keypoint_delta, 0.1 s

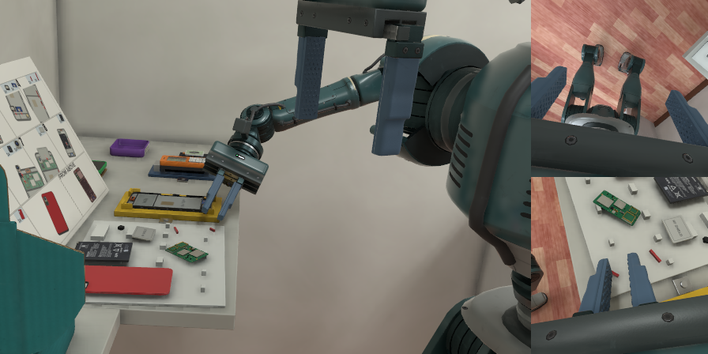R -61 377 941, -31 60 -73, -93 -34 12, 19. L 73 99 468, 0 100 0, -45 0 90, 110. Camera 421, 2 31 95, 100 -8 0

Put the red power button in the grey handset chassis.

R484483489530535534532532511 L500500500
